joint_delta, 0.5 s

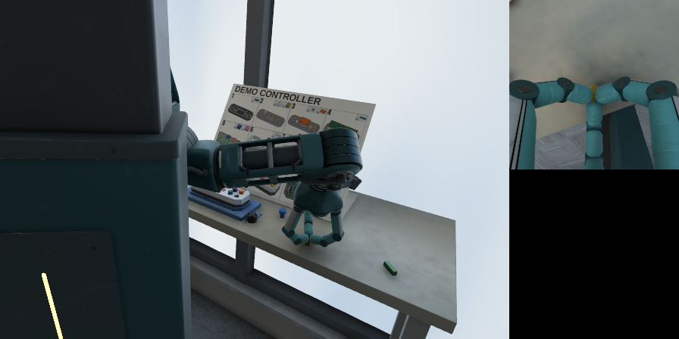R joints 105 7 96 47 -102 97, 86 -345 12, 10 -2 -99, -98 18 -11, 6, tips 0 -11 136, 9 5 137, -11 6 137. Torso joints 660. Base. Camera -400 -141 376, 91 -15 -38, -14 -99 6

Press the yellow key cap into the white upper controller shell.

R446446662516452605494t500503497i495497496m505497496
